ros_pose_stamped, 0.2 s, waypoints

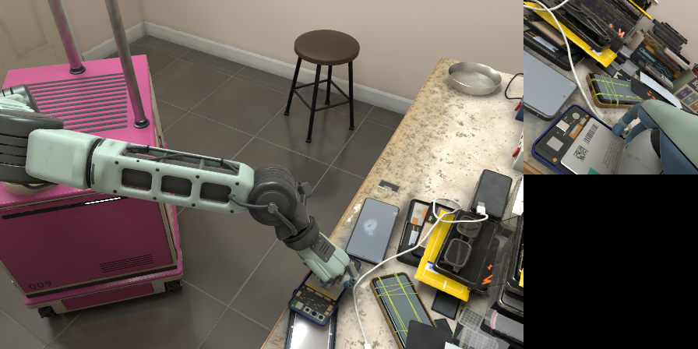R 878 570 15, -4 9 -100, 74 68 3, 36, tips 14 6 96, 13 72 97, 5 38 53, -9 36 47, -18 35 43. Camera 1274 347 698, -70 17 -69, 23 97 0
pose: {position: {x: 0.8776, y: 0.5698, z: 0.0153}, orientation: {x: -0.401, y: -0.915, z: -0.033, w: 0.036}}
gripper: {position: 0.0361}
thumb: {thumb_x: 0.0139, thumb_y: 0.0062, thumb_z: 0.0961}
index: {index_x: 0.0128, index_y: 0.0722, index_z: 0.0973}
middle: {middle_x: 0.0053, middle_y: 0.0376, middle_z: 0.0531}
ring: {ring_x: -0.0087, ring_y: 0.0362, ring_z: 0.0469}
little: {little_x: -0.0183, little_y: 0.0355, little_z: 0.0431}

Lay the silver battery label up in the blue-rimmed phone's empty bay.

pose: {position: {x: 0.8771, y: 0.5697, z: 0.0188}, orientation: {x: -0.401, y: -0.915, z: -0.028, w: 0.029}}
gripper: {position: 0.0389}
thumb: {thumb_x: 0.0140, thumb_y: 0.0043, thumb_z: 0.0981}
index: {index_x: 0.0137, index_y: 0.0741, index_z: 0.0992}
middle: {middle_x: 0.0052, middle_y: 0.0374, middle_z: 0.0549}
ring: {ring_x: -0.0089, ring_y: 0.0356, ring_z: 0.0475}
little: {little_x: -0.0178, little_y: 0.0346, little_z: 0.0441}
